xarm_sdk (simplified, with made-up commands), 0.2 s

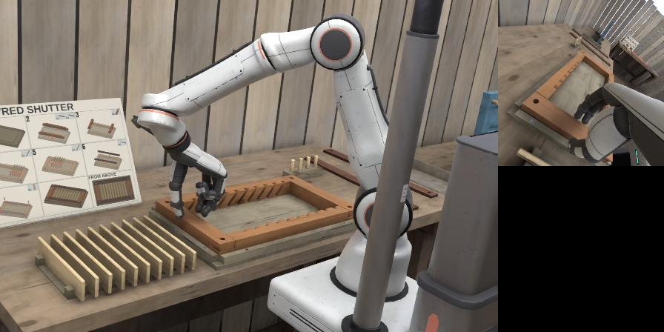R 487 176 89, 1 3 -100, -1 -100 -3, 43, tips 21 34 177, 34 98 178, 9 99 178, -14 57 93, -30 55 85. Base. Camera -679 1062 725, 70 -63 -33, -64 -76 11
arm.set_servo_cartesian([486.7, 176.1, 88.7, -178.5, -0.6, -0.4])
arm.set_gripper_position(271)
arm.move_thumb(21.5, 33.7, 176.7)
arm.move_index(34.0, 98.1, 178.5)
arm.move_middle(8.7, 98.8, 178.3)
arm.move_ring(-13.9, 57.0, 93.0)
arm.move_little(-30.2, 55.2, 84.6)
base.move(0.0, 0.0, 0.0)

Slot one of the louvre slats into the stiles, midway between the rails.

arm.set_servo_cartesian([478.5, 200.5, 99.3, -175.8, -0.3, -0.4])
arm.set_gripper_position(142)
arm.move_thumb(21.5, 44.7, 176.7)
arm.move_index(33.9, 85.7, 178.5)
arm.move_middle(8.8, 85.7, 178.3)
arm.move_ring(-14.0, 57.0, 93.4)
arm.move_little(-29.8, 55.3, 84.9)
base.move(0.0, -0.3, 0.0)
